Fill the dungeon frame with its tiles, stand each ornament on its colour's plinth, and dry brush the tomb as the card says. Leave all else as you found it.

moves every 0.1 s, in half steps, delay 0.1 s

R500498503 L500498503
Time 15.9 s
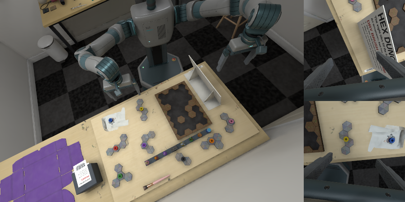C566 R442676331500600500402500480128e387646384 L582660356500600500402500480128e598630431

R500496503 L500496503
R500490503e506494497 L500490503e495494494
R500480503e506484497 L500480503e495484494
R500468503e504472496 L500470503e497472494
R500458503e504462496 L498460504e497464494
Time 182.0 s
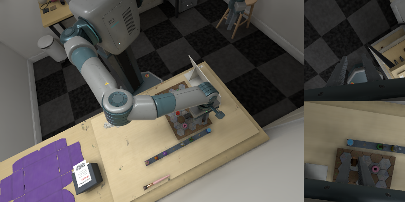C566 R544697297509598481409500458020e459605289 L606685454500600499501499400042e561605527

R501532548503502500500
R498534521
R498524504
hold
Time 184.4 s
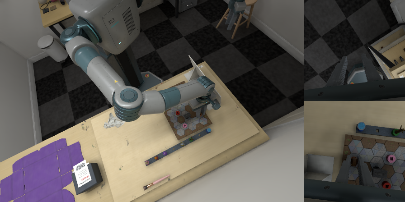C566 R545707308509598481409500460021e465611293 L606685454500600499501499400042e561604527

hold
hold
R497486500
R497468500
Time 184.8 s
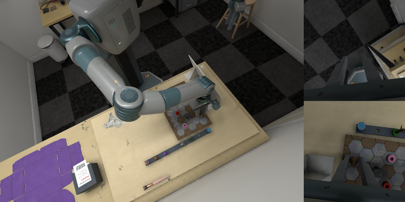C566 R545708308509598481409500460031e465611293 L606685454500600499501499400042e561604527

R492450494
R485438484
R469444461500498500505
R450460432
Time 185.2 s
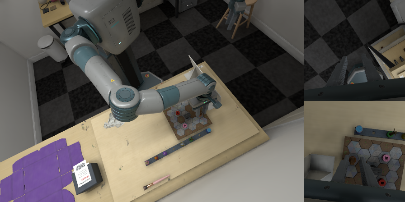C566 R544700307509598481409500460031e463607292 L606685454500600499501499400042e561604527

R430478401
R418492380501498501500
R409496371e399496444
R409498371500498500500e405498452
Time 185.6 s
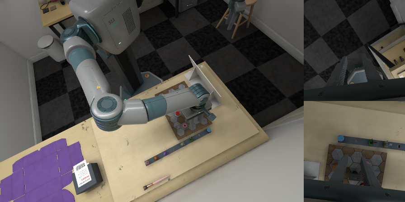C566 R533696290509598481409500458036e451604283 L606685454500600499501499400042e561604527

R419502387500498500500e411500460
R432512407e436508472
R450524432500498500500e458518482
R465538451
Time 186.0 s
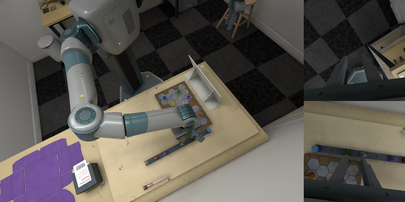C566 R520697272509598482410500457036e435604276 L606685454500600499501499400042e561605527

R474550467
R482556478
R489556488
R494550497
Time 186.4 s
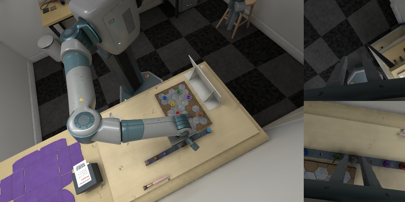C566 R516706266509598482410500457036e431608274 L606685454500600499501499400042e561605527

R497536500
R497520500
hold
hold
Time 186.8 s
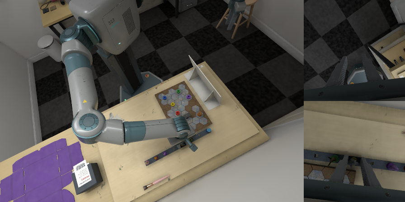C566 R516712266509598481410500457036e431612274 L606685454500600499501499400042e561605527

hold
R499498501500500500464
R501498501
hold
R499496501
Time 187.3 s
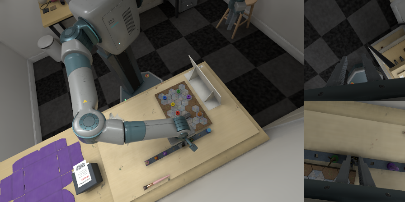C566 R517712266509598481410500457020e432612274 L606685454500600499501499400042e561605527

R499478501
R498454504
R495426515
R490412536
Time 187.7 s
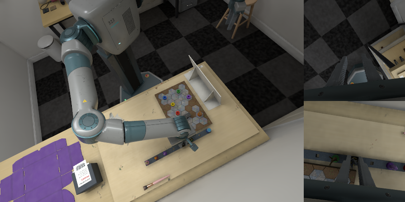C566 R517709266509598481410500457020e431611274 L606685454500600499501499400042e561605527

R485424574
R479446610500502500500e504460504
R473472638e517466509
R471488653e532478514
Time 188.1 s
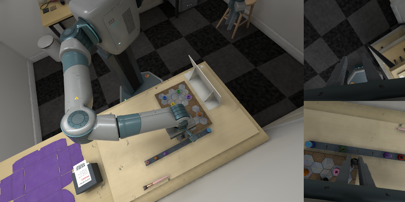C566 R515696276510598481410500457020e429603274 L606685454500600499501499400042e561605527

R469496660501502501500
R469500663
R471500656
R473504643501502501500
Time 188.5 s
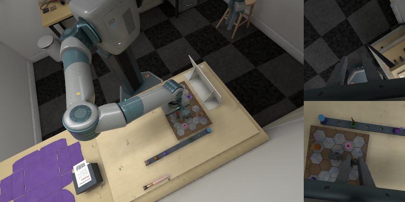C566 R511695302509598480409500458020e435600276 L606685454500600499501499400042e561605527

R476518615
R482534586
R488544549e535528514
R492542524
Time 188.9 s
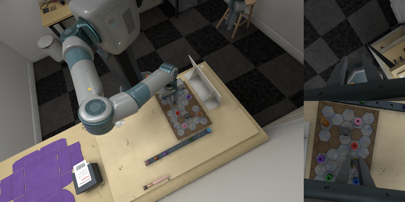C566 R507697323508598480409500459020e445602280 L606685455500600499501499400042e561605527

R497528508
hold
R497502500501500499500
hold
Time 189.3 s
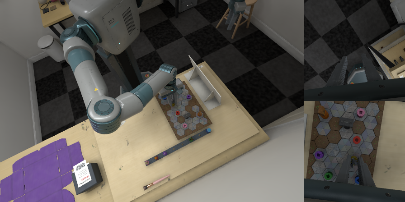C566 R506703326508598481409500459020e448605282 L606685454500600499501499400042e561604527

hold
hold
R499502499
R500506497
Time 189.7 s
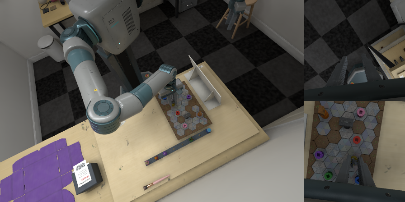C566 R506703326509598481409500459020e447605281 L606685454500600499501499400042e561604527

R500510497
R499514499
R497516500
R497518500
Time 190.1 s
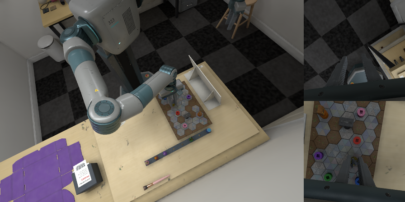C566 R507705326509598481409500459020e447606281 L606685454500600499501499400042e561604527

R497512500
hold
hold
R497502500500500500514
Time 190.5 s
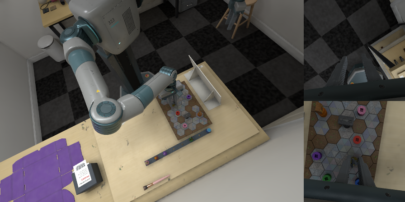C566 R507707326509598481409500459020e448608281 L606685454500600499501499400042e561604527

R497502500500500500511
hold
hold
R497494500
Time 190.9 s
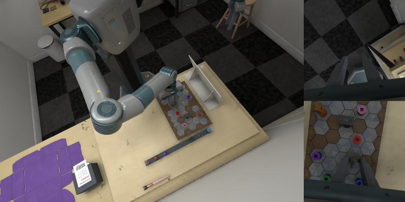C566 R507708326508598481409500459031e448608281 L606686454500600499501499400042e561604527

R497478500
R499458499
R506440492
R519434482500500500505
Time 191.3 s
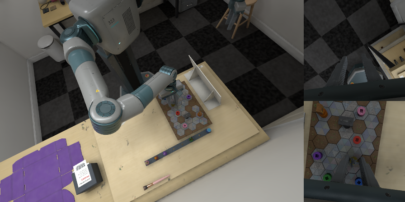C566 R507705326509598481409500459031e447606281 L606685454500600499501499400042e561604527

R545448458
R573466434e510480507
R598486411500498500500e524496514
R612494398
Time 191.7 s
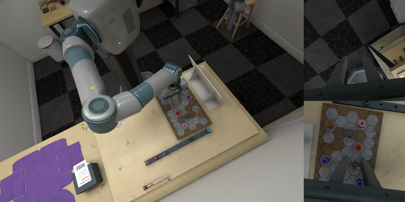C566 R513696320508598481409500459036e446601281 L606685455500600499501499400042e561604527

R620496391
R620498391499498499500
R615498395
R608502405
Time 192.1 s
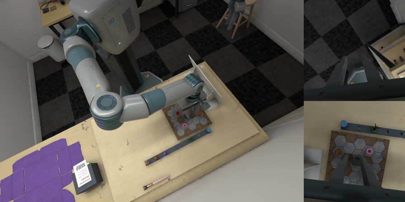C566 R533695303508598482409499458036e452603285 L606685454500600499501499400042e561604527

R589508419499498496500
R567520437
R547534456497498497500
R532546470
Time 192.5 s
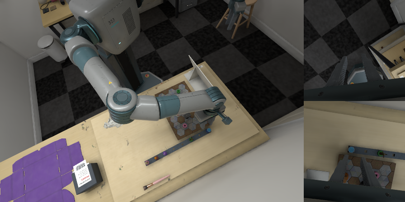C566 R550697288508598482410500457036e462608291 L606686454500600499501499400042e561604527

R520554481
R510560488
R503554494
R499546499
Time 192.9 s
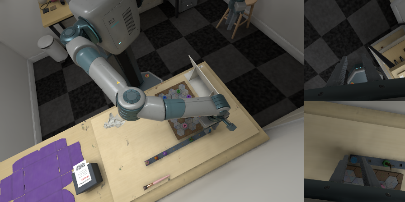C566 R554705284508598481410500457036e466615294 L606685454500600499501499400042e561604527

R497528500
hold
hold
hold
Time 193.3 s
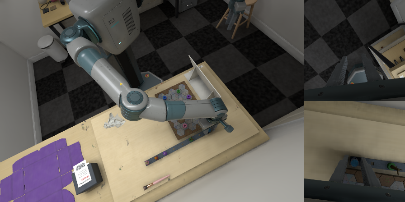C566 R555712284509598481410500457036e467619295 L606685454500600499501499400042e561604527

R497498500500500500464
hold
hold
hold
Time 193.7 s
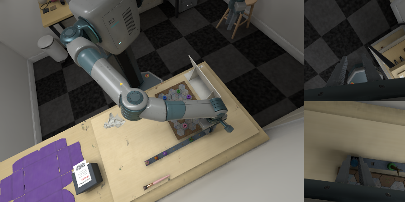C566 R555712284509598481410500457021e467619295 L606685454500600499501499400042e561604527

R496498498
hold
R496494498
R497476500
R496450501
R487414509501502499500
R474390522501506499500e477424481
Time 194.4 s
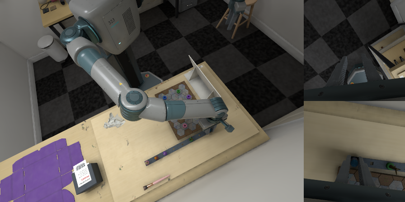C566 R555709284509598481410500457021e467617295 L606686454500600499501499400042e561604527

R446394545501512499500e466422472
R420420570501520501500e457426472
R394456591503526503500e447450467
R379480605503530503500e450464470
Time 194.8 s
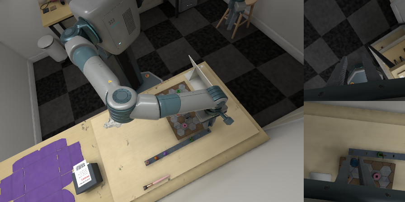C566 R548692290509598480408501462021e460604290 L606685454500600499501499400042e561605527

R370496610503532503500e458474476
R369500615503534503500e467480482
R369500615503534503500e475480488
R369502615503534503500e486488494
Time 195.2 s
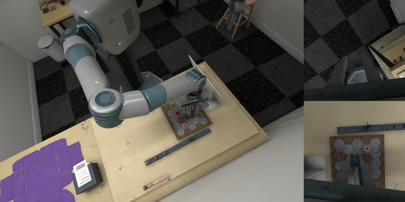C566 R528690308505598479402501479021e452598285 L606685454500600499501499400042e561605527

R372502612501532501500e492488497
R376504608501532501500
R392512593501528501500
R410522576501524501500
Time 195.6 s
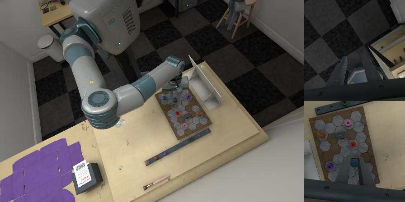C566 R507690326502598479400501498021e449595284 L606686454500600499501499400042e561605527

R434544556501516501500
R455560540501510501500
R474564522501506501500
R487554509e515534505
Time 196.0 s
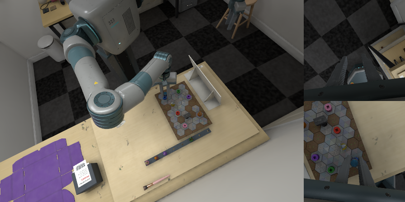C566 R495696337499598479400501509021e452600285 L606685454500600499501499400042e561605527

R494532503e510518505
R496514501500500500500e506508503
hold
hold
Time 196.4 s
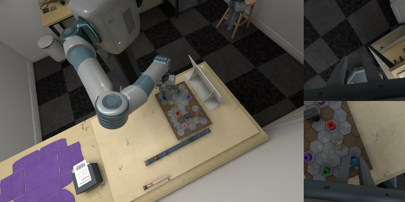C566 R493703338498598480401500510021e454604285 L606686454500600499501499400042e561604527

hold
hold
R499502499
R499508499
R499512499
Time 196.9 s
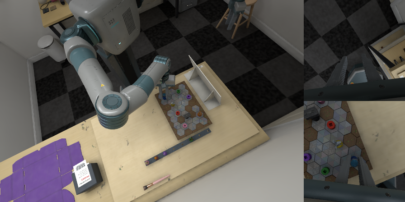C566 R493703338498598479401500510021e454605285 L606685454500600499501499400042e561605527

R499514499
R497516500
R497518500
R497514500
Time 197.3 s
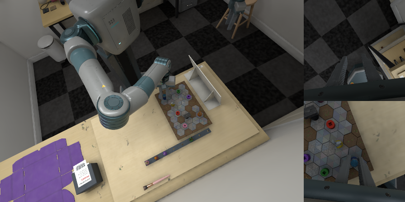C566 R494706338498598480401500510021e454606285 L606685454500600499501499400042e561605527

hold
hold
R497502500500500500515
R497502500500500500510
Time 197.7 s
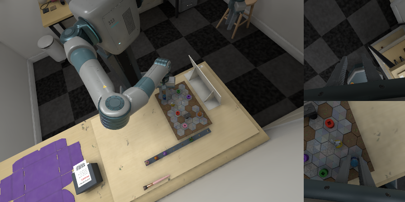C566 R493707338498598479401500510021e454608285 L606685454500600499501499400042e561605527

hold
hold
R497494500
R497478500
R497460497
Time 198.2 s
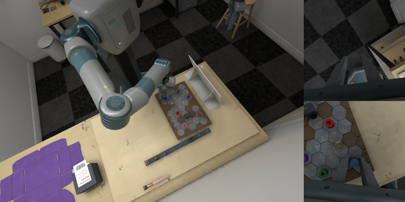C566 R493708338498598479401500510031e454608285 L606685454500600499501499400042e561605527

R496440487500498500500
R494432473500496500505
R489440444500490500500
R482460416500484500500e421464462
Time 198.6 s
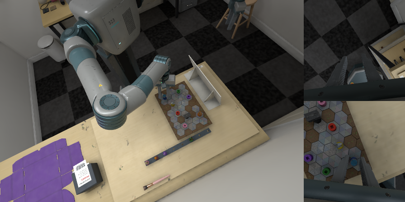C566 R493699336498598479400500509036e451602284 L606686454500600499501499400042e561605527

R476480383500480500500e391474451
R475492362500476500500
R472496351500476500500
R472496348500474500500
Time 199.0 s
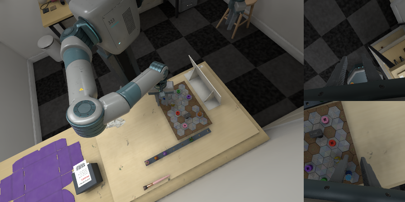C566 R490694319500598480400500499036e435597277 L606686454500600499501499400042e561605527

R473496345500474500500
R471498346500472500500e389502478
R470500345499472499500e401502485
R471498346499474499500
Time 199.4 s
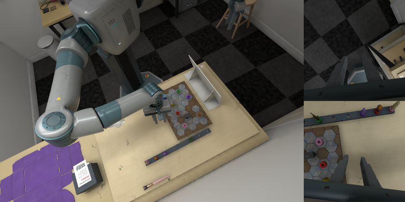C566 R486694294503598481401500483036e413598270 L606685454500600499501499400042e561605527

R472498348497474500500
R474498355497476500500
R476504372497478500500
R481510395497482500500
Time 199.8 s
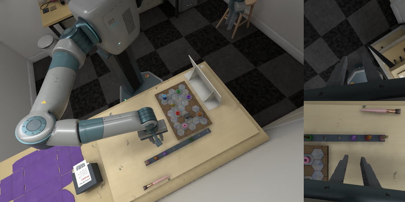C566 R482694268506598481405500468036e399599269 L606685454500600499501499400042e561605527

R484518422497486500500
R488528440499488499500
R490538457499492499500
R493548469499494499500
